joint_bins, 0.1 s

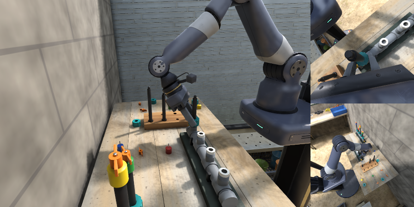R joints -6 49 78 17 84 24, 451 103 99, -51 23 -83, 41 91 0, 36. Torso joints 514. Base. Camera 628 636 401, -7 -92 -39, -99 10 -4

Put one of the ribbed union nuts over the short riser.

134 122 140 142 114 143 65 128 128 128 128
